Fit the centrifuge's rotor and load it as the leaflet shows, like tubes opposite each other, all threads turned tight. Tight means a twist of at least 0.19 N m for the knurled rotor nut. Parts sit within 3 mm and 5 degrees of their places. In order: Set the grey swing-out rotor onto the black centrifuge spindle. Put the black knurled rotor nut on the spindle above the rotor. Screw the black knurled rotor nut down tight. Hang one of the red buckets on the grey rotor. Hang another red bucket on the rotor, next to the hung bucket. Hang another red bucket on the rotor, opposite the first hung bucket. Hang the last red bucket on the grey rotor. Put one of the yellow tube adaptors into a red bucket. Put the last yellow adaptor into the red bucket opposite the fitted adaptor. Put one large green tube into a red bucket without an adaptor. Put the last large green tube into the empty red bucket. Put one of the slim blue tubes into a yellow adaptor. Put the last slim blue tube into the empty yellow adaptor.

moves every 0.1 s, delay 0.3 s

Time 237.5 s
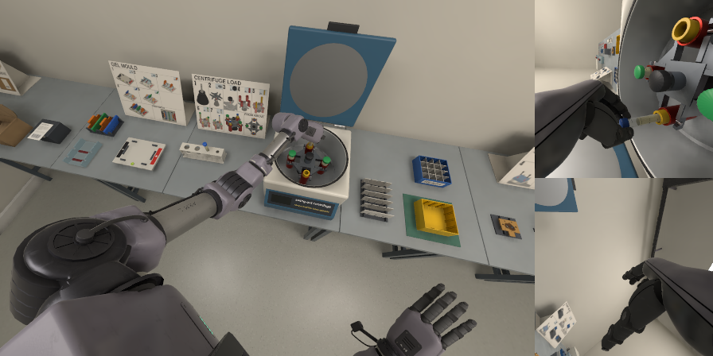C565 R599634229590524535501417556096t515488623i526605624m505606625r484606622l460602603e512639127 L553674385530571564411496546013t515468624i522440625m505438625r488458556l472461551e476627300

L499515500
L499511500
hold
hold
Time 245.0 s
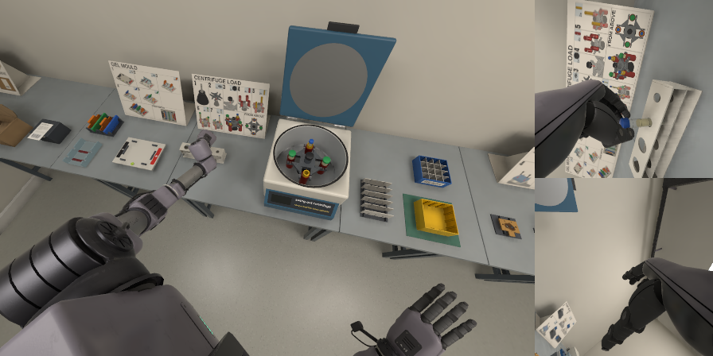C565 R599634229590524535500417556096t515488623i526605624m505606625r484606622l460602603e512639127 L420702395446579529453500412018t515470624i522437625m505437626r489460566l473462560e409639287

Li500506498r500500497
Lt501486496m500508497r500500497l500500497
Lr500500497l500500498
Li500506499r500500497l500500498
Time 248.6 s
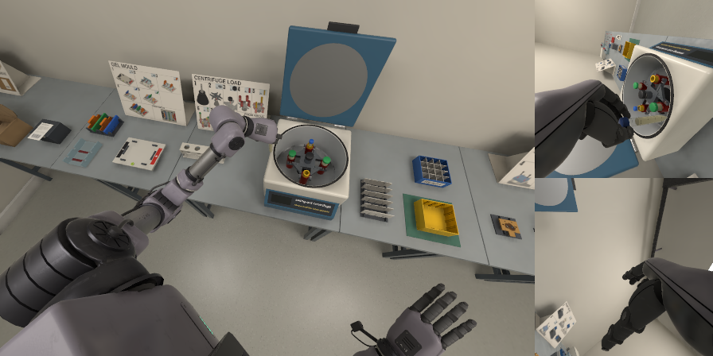C565 R599634229591524535501417556096t515488623i526605624m505606625r484606622l460602603e512639127 L504646362520579559406500533013t515467624i522439625m505438625r488457556l472460551e422640292

L538509486500519500500
L538509486500519500500
L538509487500519500500
L534509487499517500500
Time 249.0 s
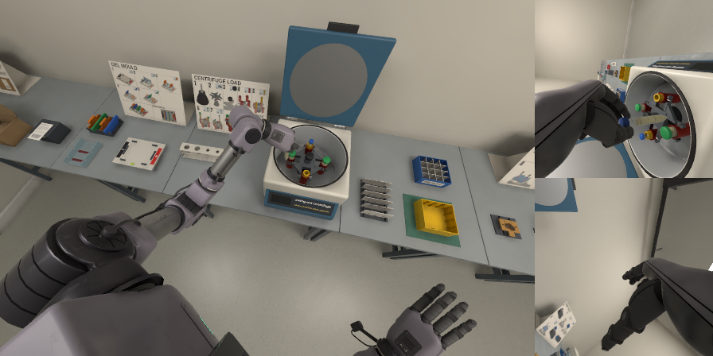C565 R599634229591524535501417556096t515488623i526605624m505606625r484606622l460602603e512639127 L521649355535579550418500558013t515467624i522439625m505438625r488457556l472460551e440643291

L530508489499515500500
L521510493500510500500
L512512496500506500500t500482494
L505510497500503500500
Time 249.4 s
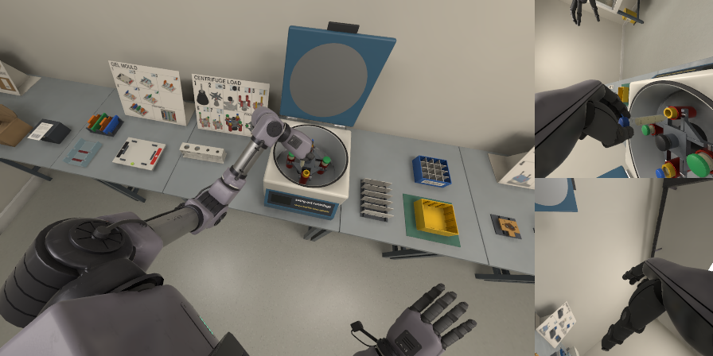C565 R599634229591524535501417556096t515488623i526605624m505606625r484606622l460602603e512639127 L539654348549579537439500580013t515467624i522439625m505438625r488457556l472460551e461640291

L501507499
hold
hold
hold
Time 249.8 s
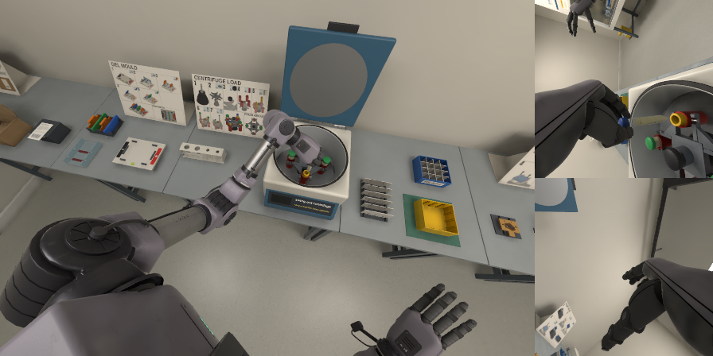C565 R599634229591524535501417556096t515488623i526605624m505606625r484606622l460602603e512639127 L544657346552579533446500584013t514467624i522439625m505438625r488457556l472460551e464639290

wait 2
L500501501
L500503501501500500500
L500504501501500501500
L500505500501500501500
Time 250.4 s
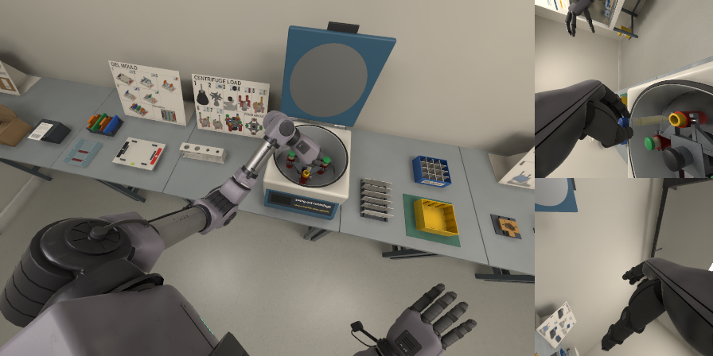C565 R599634229590524535500417556096t515488623i526605624m505606625r484606622l460602603e512639127 L544658346552579533446500584013t514467624i522439625m505438625r488457556l472460551e464639290

L500504500502500501500
L499505500
L499505500501500501500
L500505501
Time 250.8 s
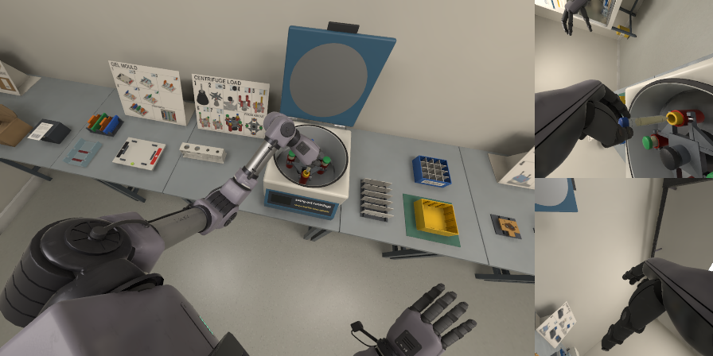C565 R599634229590524535500417556096t515488623i526605624m505606625r484606622l460602603e512639127 L544660347551579534446498584013t514467624i522439625m505438625r488457556l472460551e464639290

L501505500t503482494
L500505500
L500505500
hold
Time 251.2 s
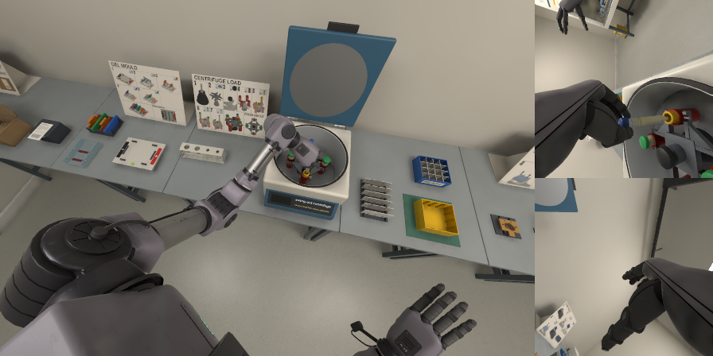C565 R599634229590524535500417556096t515488623i526605624m505606625r484606622l460602603e512639127 L544662347550579535446496584013t514467624i522439625m505438625r488457556l472460551e464640289

L500500500
hold
hold
L500507500
L500515500
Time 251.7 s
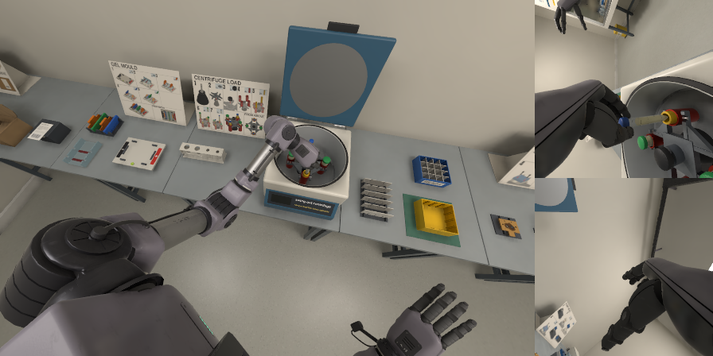C565 R599634229590524535500417556096t515488623i526605624m505606625r484606622l460602603e512639127 L544664347550579535446496584013t515467624i522439625m505439625r488457556l472460551e464640288

L500522499
L500524499
L500525500
L499526500
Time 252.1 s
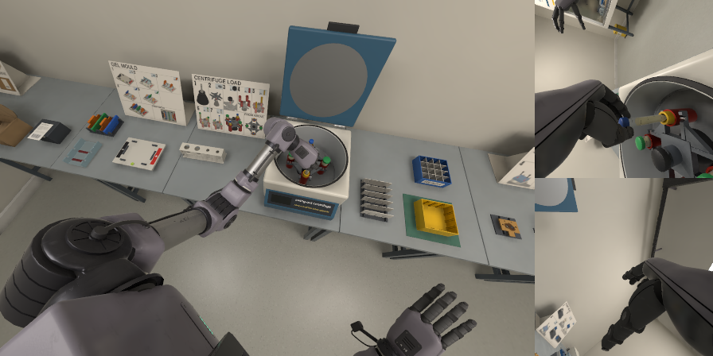C565 R599634229590524535501417556096t515488623i526605624m505606625r484606622l460602603e512639127 L544668347550579535446497584013t515467624i522439625m505439625r488457556l472460551e464641287

L499524500
L500521500
L500515500
L500510500
